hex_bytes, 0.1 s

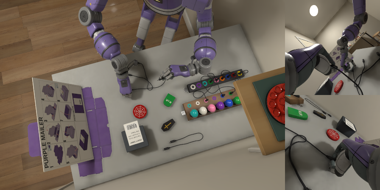R -74 1185 307, 0 100 0, 17 0 -98, 1, tips 17 34 107, 18 57 108, 6 44 74, -10 40 66. L 114 1048 344, -70 64 -32, 68 73 -2, 0, tips 15 -36 124, 17 -55 125, 7 -44 64, -10 -42 56. Base. Camera 1181, 1 97 23, 100 -1 0

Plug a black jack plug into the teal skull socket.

800800800800800800FEA80C8337E980E7DB7E98018037EA80080D7E5800800800800800800FFF800800800800800800800800800800800800800800800
